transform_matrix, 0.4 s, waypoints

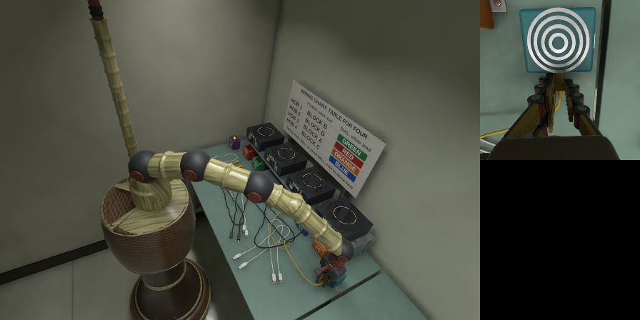R 703 -443 41, 3 0 -100, 16 -99 0, 13. Base. Camera 124 -779 1164, 27 71 -65, 95 -30 7
matrix: 0.986 0.164 0.027 0.703 0.164 -0.986 0.004 -0.443 0.028 0.001 -1.000 0.041; gripper: 0.013
base: 0.000 0.000 0.000

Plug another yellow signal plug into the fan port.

matrix: 0.986 0.165 0.034 0.707 0.165 -0.986 0.003 -0.443 0.034 0.002 -0.999 0.042; gripper: 0.000
